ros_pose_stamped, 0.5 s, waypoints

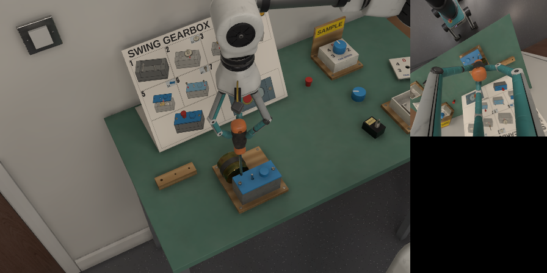R 482 87 276, 1 -1 -100, 86 51 0, 24, tips 0 -21 198, 17 13 199, -12 7 197. Base. Camera -60 374 1055, 57 -22 -79, -44 -89 -7
pose: {position: {x: 0.4821, y: 0.0867, z: 0.2758}, orientation: {x: 0.494, y: 0.869, z: -0.001, w: 0.004}}
gripper: {position: 0.0244}
thumb: {thumb_x: 0.0000, thumb_y: -0.0207, thumb_z: 0.1980}
index: {index_x: 0.0173, index_y: 0.0126, index_z: 0.1988}
middle: {middle_x: -0.0119, middle_y: 0.0067, middle_z: 0.1970}
base: {forward: 0.0000, left: 0.0000, turn_left: 0.000}

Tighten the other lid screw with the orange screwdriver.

pose: {position: {x: 0.4821, y: 0.0873, z: 0.2572}, orientation: {x: 0.494, y: 0.869, z: 0.000, w: 0.004}}
gripper: {position: 0.0098}
thumb: {thumb_x: 0.0000, thumb_y: 0.0063, thumb_z: 0.1881}
index: {index_x: -0.0171, index_y: -0.0104, index_z: 0.1810}
middle: {middle_x: 0.0136, middle_y: -0.0103, middle_z: 0.1845}
base: {forward: 0.0000, left: 0.0001, turn_left: 0.000}
